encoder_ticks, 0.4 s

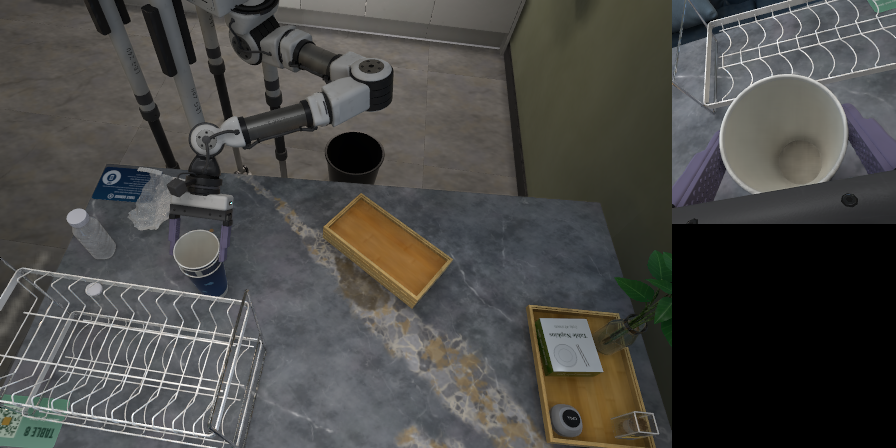R joints -3 98 88 125 129 67 -73, 517 -488 920, 38 -66 -65, -87 -49 -1, 90. Torso joints 547. Base. Camera 978 -682 1704, -30 45 -84, 80 60 4
2018,3165,3049,3474,3518,2813,1216,90,547,0,0,2048

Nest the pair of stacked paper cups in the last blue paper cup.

2019,3160,3056,3475,3527,2812,1212,101,547,0,0,2048
